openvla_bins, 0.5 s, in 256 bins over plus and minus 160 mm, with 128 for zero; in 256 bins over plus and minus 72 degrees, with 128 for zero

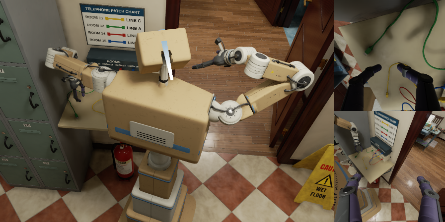R 179 -230 1288, -48 -10 87, 77 -53 36, 126, tips 0 -74 146, 0 74 147. L -526 -85 1778, 9 74 67, 22 -67 71, 35, tips 0 26 146, 0 -26 147. Base. Camera 1383, 4 -67 -74

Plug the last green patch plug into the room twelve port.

128 128 128 128 128 128 255 128 128 128 128 128 128 108 162 108 120 175 176 71 128 128 128 128 128 128 128 128 128
